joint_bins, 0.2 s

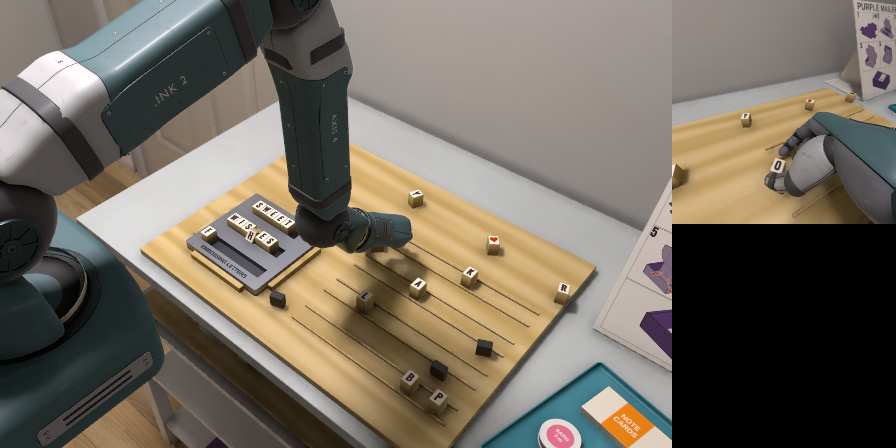R joints 2 67 110 -43 58, 606 19 850, 37 50 -78, 70 -70 -12, 18, tips 15 24 125, 15 70 126, 6 43 74. Torso joints 791. Base. Camera -41 -484 1627, 54 50 -68, 67 -74 -1

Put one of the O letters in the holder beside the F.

128 131 126 128 128 48 128 128 128 128 128 128 128 128 128 128 128 128 128
